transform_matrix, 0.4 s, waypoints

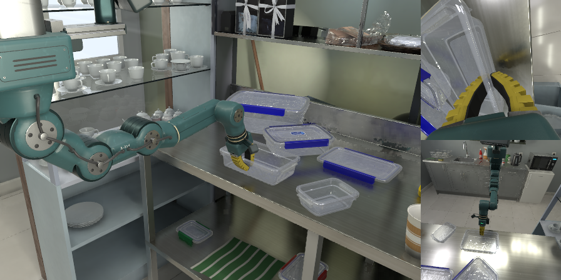R 664 -49 40, 41 -1 -91, -91 1 -41, 3. Base. Camera -261 -746 612, 67 63 -38, 69 -73 0
matrix: -0.014 -0.913 0.407 0.664 -1.000 0.012 -0.007 -0.049 0.002 -0.407 -0.913 0.040; gripper: 0.003
base: 0.000 0.000 0.000

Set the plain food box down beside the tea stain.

matrix: -0.014 -0.913 0.408 0.665 -1.000 0.012 -0.008 -0.045 0.002 -0.408 -0.913 0.054; gripper: 0.000
